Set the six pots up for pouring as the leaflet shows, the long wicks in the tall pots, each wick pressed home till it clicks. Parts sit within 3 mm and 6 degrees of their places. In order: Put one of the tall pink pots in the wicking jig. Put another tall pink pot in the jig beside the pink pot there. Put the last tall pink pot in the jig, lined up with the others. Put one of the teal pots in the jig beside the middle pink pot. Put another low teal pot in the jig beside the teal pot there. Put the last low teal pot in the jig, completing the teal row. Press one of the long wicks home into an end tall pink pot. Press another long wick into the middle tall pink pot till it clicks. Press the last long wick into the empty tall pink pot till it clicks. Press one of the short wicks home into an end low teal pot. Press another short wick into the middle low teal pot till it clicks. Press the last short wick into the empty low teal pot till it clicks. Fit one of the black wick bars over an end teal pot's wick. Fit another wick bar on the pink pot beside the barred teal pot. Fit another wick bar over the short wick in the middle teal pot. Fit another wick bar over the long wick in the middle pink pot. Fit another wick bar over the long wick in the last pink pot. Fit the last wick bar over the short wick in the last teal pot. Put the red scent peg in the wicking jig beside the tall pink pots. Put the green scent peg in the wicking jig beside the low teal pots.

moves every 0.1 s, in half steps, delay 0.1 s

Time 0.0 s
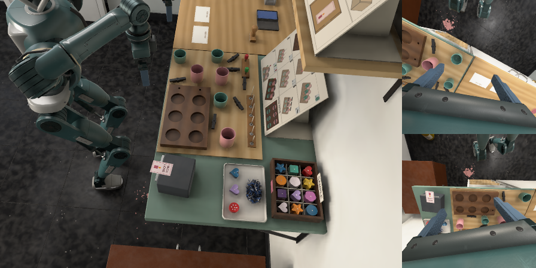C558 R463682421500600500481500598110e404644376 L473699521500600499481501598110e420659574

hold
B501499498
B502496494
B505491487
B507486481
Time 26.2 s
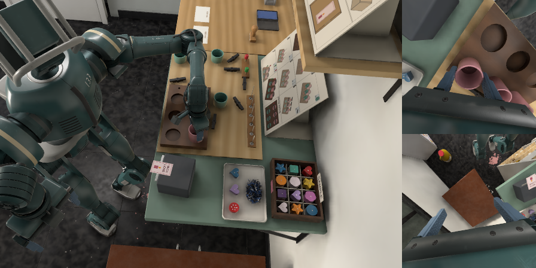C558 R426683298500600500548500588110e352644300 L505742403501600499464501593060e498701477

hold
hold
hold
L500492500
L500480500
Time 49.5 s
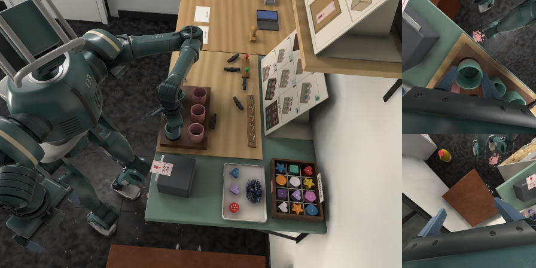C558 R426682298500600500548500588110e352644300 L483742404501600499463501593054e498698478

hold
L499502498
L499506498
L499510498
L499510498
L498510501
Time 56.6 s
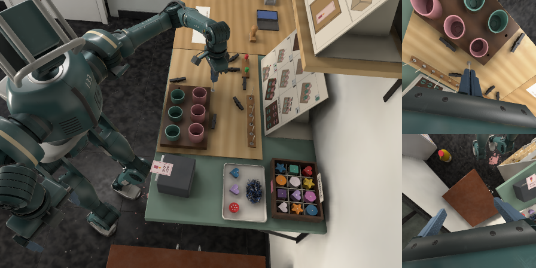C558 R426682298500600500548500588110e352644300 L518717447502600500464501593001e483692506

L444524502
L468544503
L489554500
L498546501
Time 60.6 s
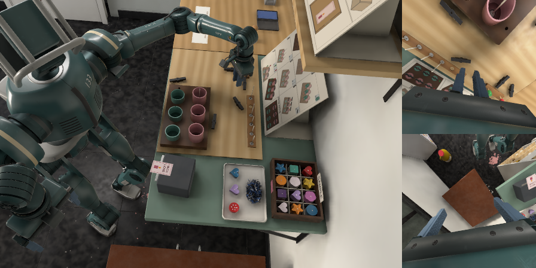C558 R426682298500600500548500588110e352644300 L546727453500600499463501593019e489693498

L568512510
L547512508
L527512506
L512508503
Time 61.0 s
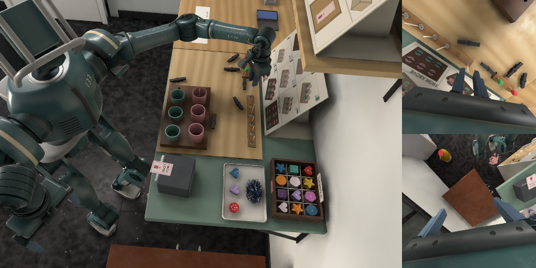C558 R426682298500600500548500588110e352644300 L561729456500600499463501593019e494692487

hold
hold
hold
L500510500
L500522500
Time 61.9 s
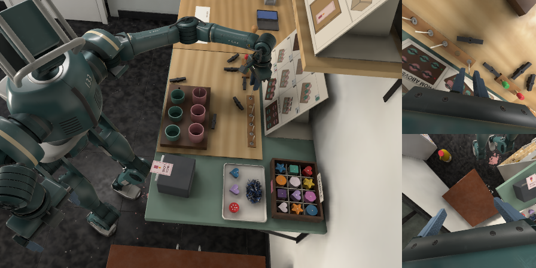C558 R426682298500600500548500588110e352644300 L562737456501600499463501593019e494695487

L500508500
L500502500
L500500500498500501481
hold
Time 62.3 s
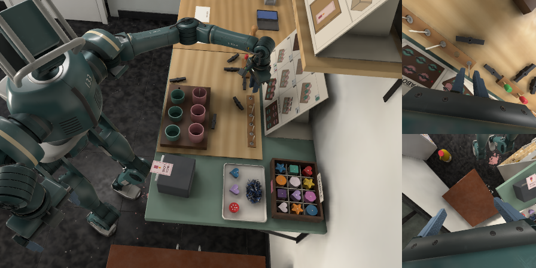C558 R426682298500600500548500588110e352644300 L562740456501600499463501593019e494696487

L500500500500500500500
hold
L500498500
L497486499
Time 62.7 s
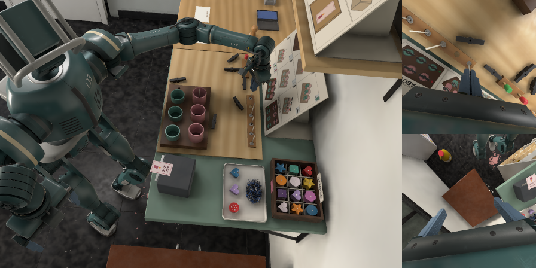C558 R426682298500600500548500588110e352644300 L562740456501600498463502593001e494696488

L491470495
L466458482
L440452467
L421452458
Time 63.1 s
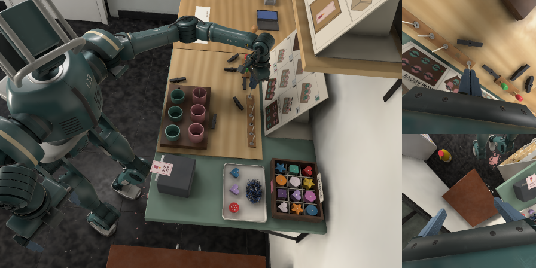C558 R426683298500600500548500588110e352644300 L559734454501600498463502593001e493695489

L412456453
L410462452
L409466450
L406468449e493486509
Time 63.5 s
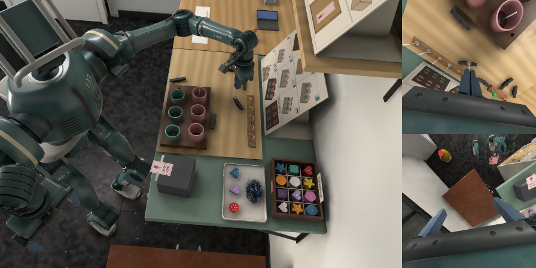C558 R426682298500600500548500588110e352644300 L543725445501600499463502593001e490693496

L406472449
L406478449e499482498
L406486449e503482492
L417500455e504486489
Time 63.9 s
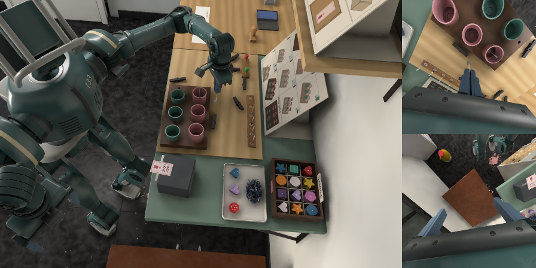C558 R426683298500600500548500588110e352644300 L521718433501600499463502593001e489690497

L437516464
L462538477
L485554491
L496552500
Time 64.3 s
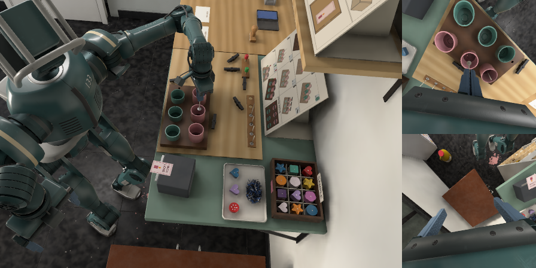C558 R426683298500600500548500588110e352644300 L507721425501600499463501593001e490689496

L498534501
L500516500
hold
L500500500
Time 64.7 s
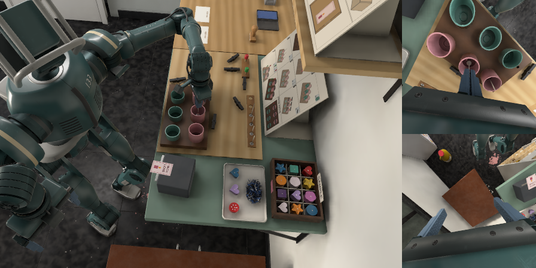C558 R426682298500600500548500588110e352644300 L506730425500600499463501593001e489692497

hold
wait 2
L500512500
L500524500
L500526500
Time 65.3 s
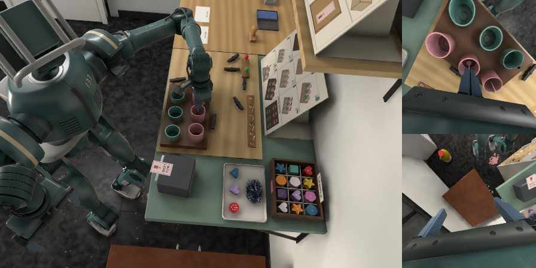C558 R426682298500600500548500588110e352644300 L506731425500600499463501593001e489693497

L500524500
L500520500
L500516500
L500518500
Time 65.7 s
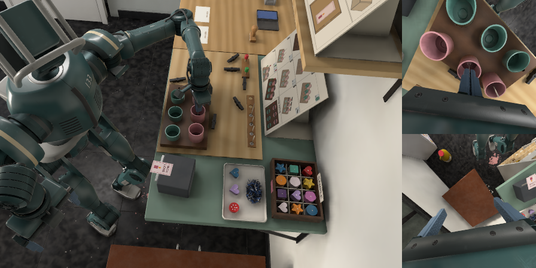C558 R426682298500600500548500588110e352644300 L506736425501600499463502593001e489694498

L500522500
L501522502
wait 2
L500510500
L500502500501500502515
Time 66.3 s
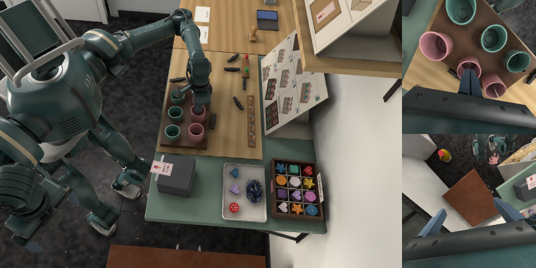C558 R425683298500600500548500588110e352644300 L506736425501600498463502593001e489695498

L500500500
hold
hold
L500496500
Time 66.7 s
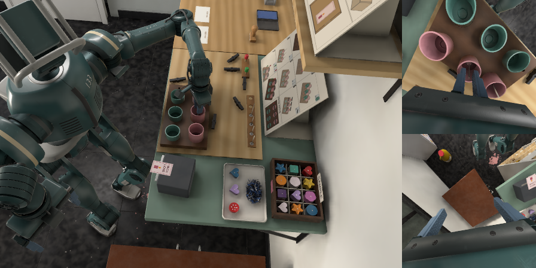C558 R426682298500600500548500588110e352644300 L506736425500600499463501593016e489695498

L500486500
L503474501
L514468503
L530468504502500499503
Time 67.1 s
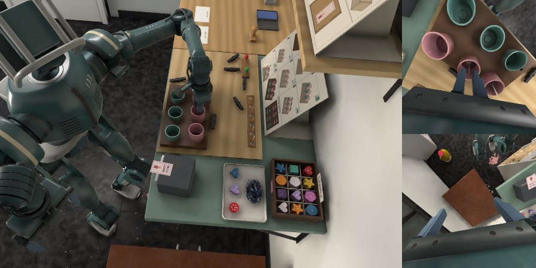C558 R426682298500600500548500588110e352644300 L506734425500600499463501593016e489694497

L558476508
L583486510
L592492512e512490477
L598496515
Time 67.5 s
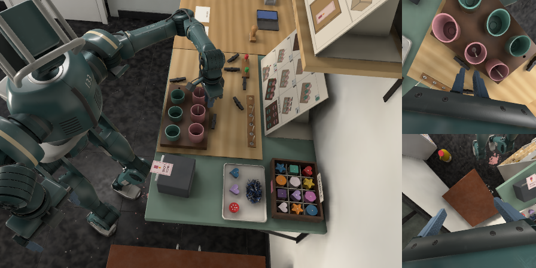C558 R426682298500600500548500588110e352644300 L518727427500600499463501593019e491692494

L598500515
L600504516
L598504515
L593506514
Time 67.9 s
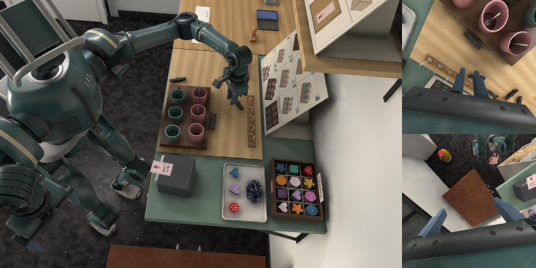C558 R426683298500600500548500588110e352644300 L537727430500600499463501593019e494691487

L582510513
L568512510
L546512506
L526510504
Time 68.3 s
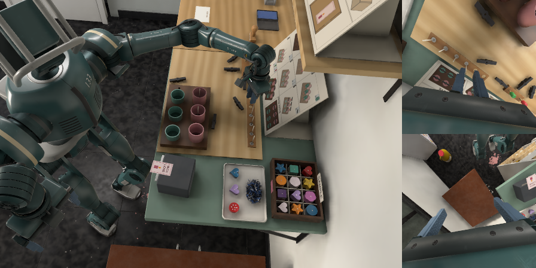C558 R426682298500600500548500588110e352644300 L558729433499600499463501593019e498690476

L512508502
hold
hold
L500500500500502500500
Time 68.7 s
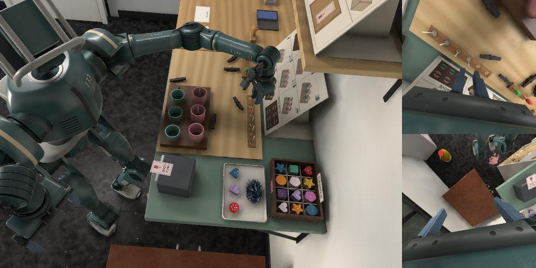C558 R426682298500600500548500588110e352644300 L561730434500600499463501593019e499690474

hold
L500500500500500500500
hold
L500510500
L500522500
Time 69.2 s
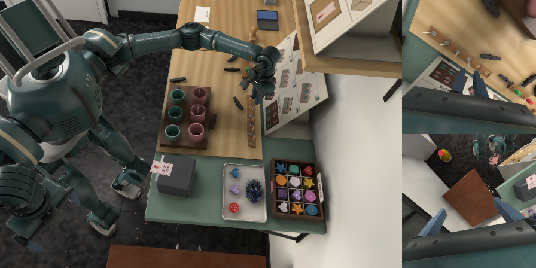C558 R426682298500600500548500588110e352644300 L561730434500600499464501593019e499690474

L500534500
L500538500
L500532500
L500520500
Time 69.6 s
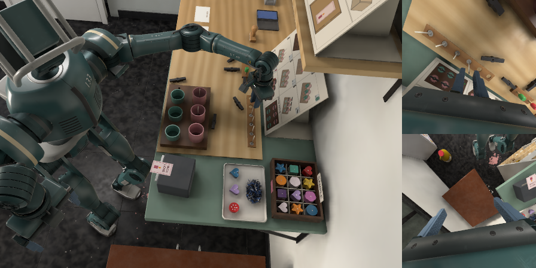C558 R426682298500600500548500588110e352644300 L561736433500600499464501593019e499693475

L500508500
L500502500
hold
L501500502500500500481
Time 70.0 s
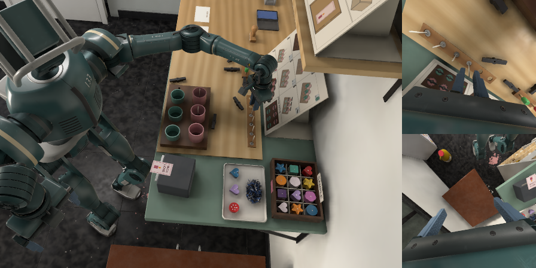C558 R426682298500600500548500588110e352644300 L561740433500600499464501593019e499694475

hold
L500500500
hold
hold
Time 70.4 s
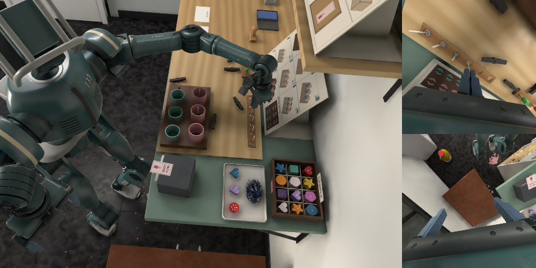C558 R426682298500600500548500588110e352644300 L561740434500600499464501593001e499694475

hold
L500498500
L497486499
L491470495
L466456482
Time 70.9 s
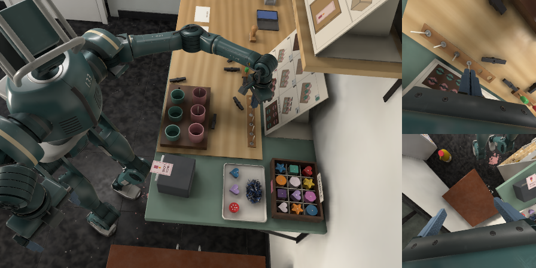C558 R426683298500600500548500588110e352644300 L561738433500600499464501593001e499694475

L440452467
L423454457
L412456453
L407462451
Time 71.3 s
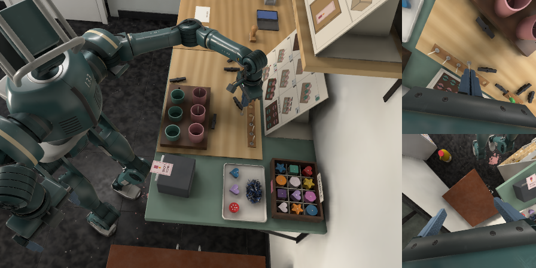C558 R426682298500600500548500588110e352644300 L547727426501600499464501593001e497691479

L410466452e496484506
L409468450e497480499
L406472449e498470494
L406478449e500474489
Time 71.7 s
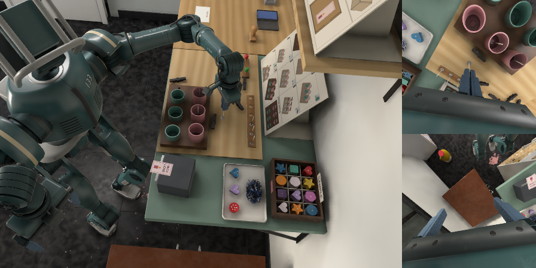C558 R426683298500600500548500588110e352644300 L527720415501600499464501593001e496688481

L406484449e503482481
L417500455e505494481
L435516465498498501500e505498481
L461540480
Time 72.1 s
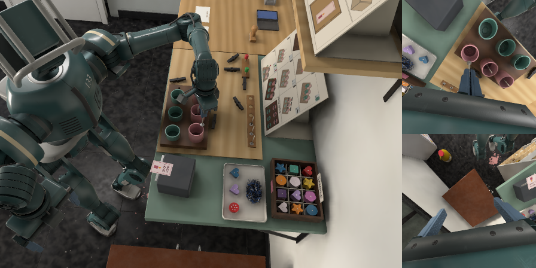C558 R426683298500600500548500588110e352644300 L508718405501600499464501593001e497683477

L486556493
L497550499
L500532500
L500516500
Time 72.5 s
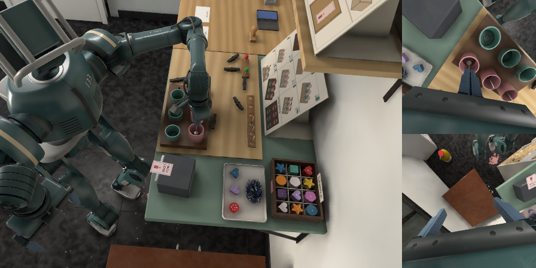C558 R426682298500600500548500588110e352644300 L505728403500600499463501593001e497687477

hold
hold
hold
L500512500
L500524500
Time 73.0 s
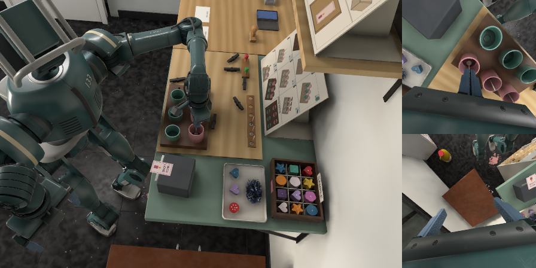C558 R426682298500600500548500588110e352644300 L505730403500600499463501593001e497688477

L500526500
L500522500
L500520500
L500518500
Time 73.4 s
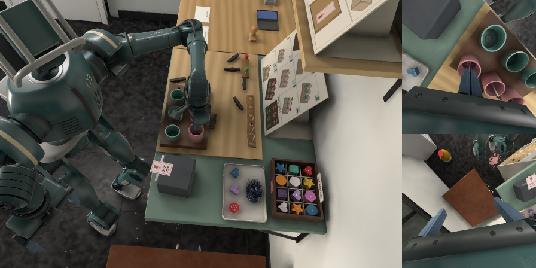C558 R426682298500600500548500588110e352644300 L505735403500600499463501593001e498690478

L500518500
L501522502
L501522502
hold
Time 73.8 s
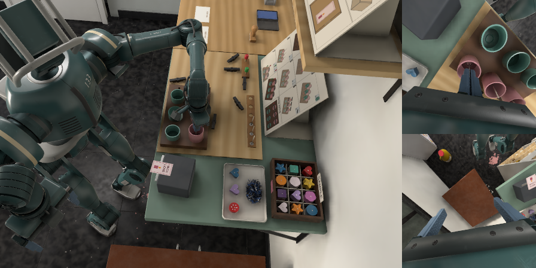C558 R426682298500600500548500588110e352644300 L505736403501600498463502593001e497691478

hold
L500512500
L500502500503500501515
L500500500
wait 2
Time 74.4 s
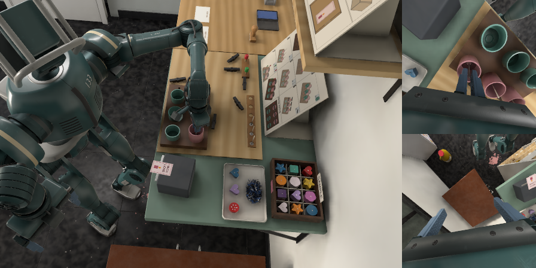C558 R426683298500600500548500588110e352644300 L505736403500600500463500593013e498691477

L500496500
L502486499
L504474500
L513466499
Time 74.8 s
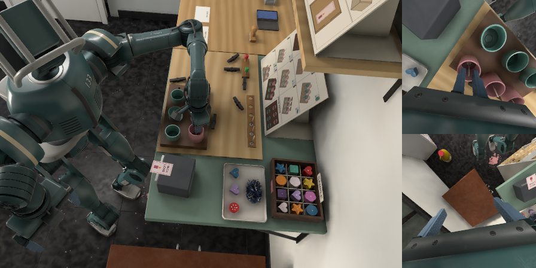C558 R426682298500600500548500588110e352644300 L505734403500600499463501593016e498690477

L527464497500502500503
L555474496
L580490494
L593502495
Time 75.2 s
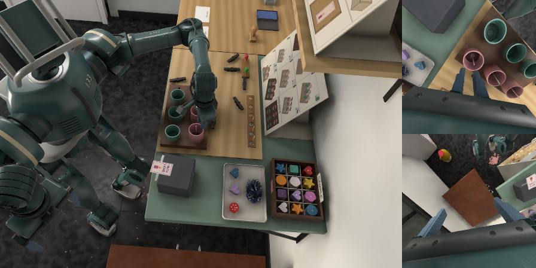C558 R426682298500600500548500588110e352644300 L512727402500600499464501593019e498688475

L598508495
L598512495
L600516494
L597518493
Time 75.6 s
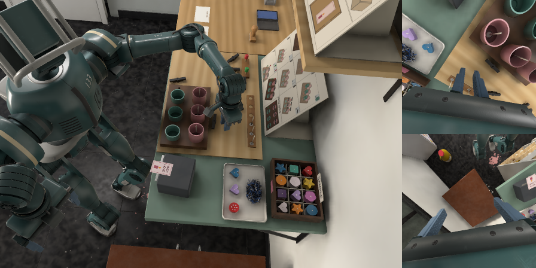C558 R426682298500600500548500588110e352644300 L533728401500600499464501593019e500688468

L593520493
L580522494
L566522496
L545518498
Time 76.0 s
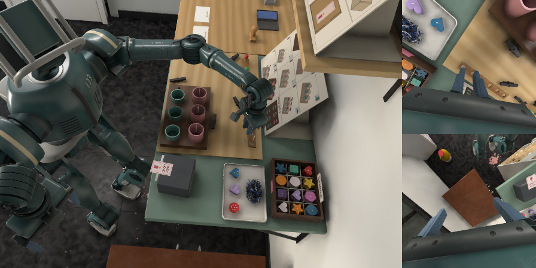C558 R426682298500600500548500588110e352644300 L552732400499600499464501593019e500689454

L523516499
L511510500
hold
hold
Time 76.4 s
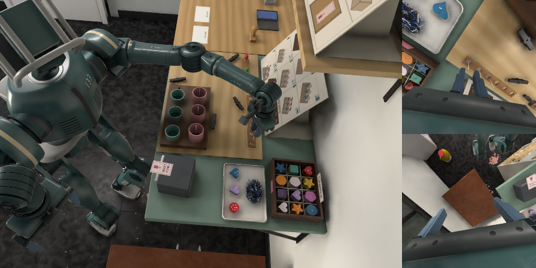C558 R426682298500600500548500588110e352644300 L559736400500600499464501593019e500690447

hold
L502510499
L502522499
L499536498
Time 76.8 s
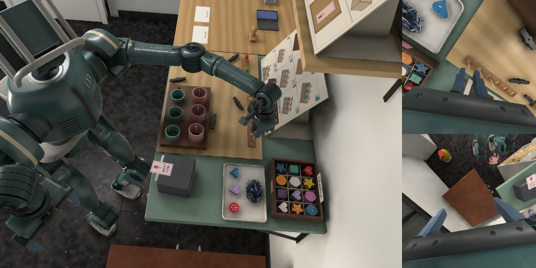C558 R426682298500600500548500588110e352644300 L559737400500600499464501593019e500690447

L500540500
L500532500
L500520500
hold
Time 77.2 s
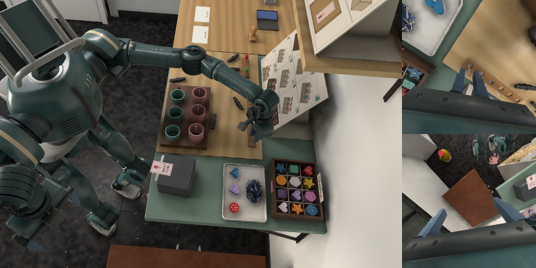C558 R426682298500600500548500588110e352644300 L559744400500600499464501593019e500694447

L500502500
L500500500500500500481
hold
hold
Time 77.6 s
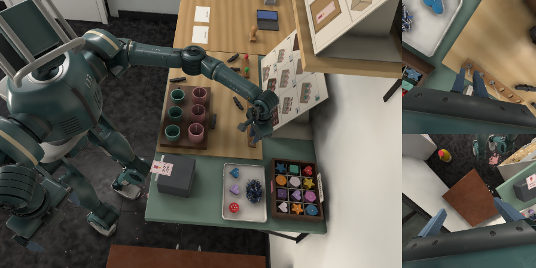C558 R426682298500600500548500588110e352644300 L559745400500600499464501593018e500695447

hold
hold
hold
L499498498
L499486498
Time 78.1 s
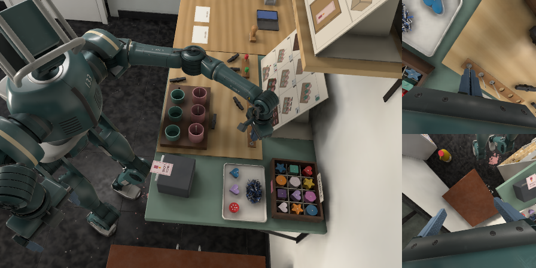C558 R426682298500600500548500588110e352644300 L559745400500600499464501593001e500695447

L494472501
L473454503
L450444504
L431442506e501474563
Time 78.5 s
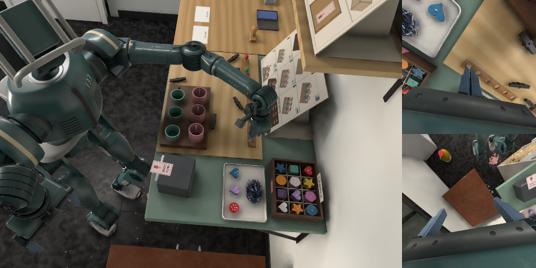C558 R426683298500600500548500588110e352644300 L555738400501600499464501593001e501692450

L417446505e495472565
L409452506
L407456507
L407460507
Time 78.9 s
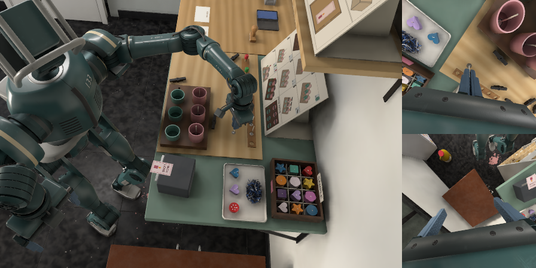C558 R426683298500600500548500588110e352644300 L539727401501600499464501593001e500687464

L405464506
L405468506
L403472507
L401478508
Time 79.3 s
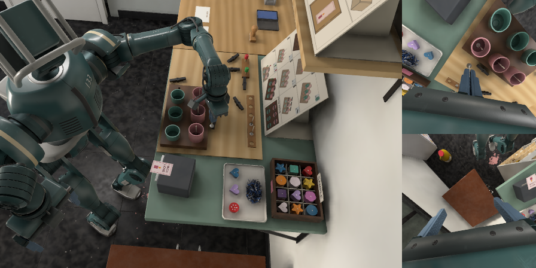C558 R426682298500600500548500588110e352644300 L516719402501600499464501593001e498684472

L398486507e490472522
L400500506e490472517
L403514507e494486511
L420538506
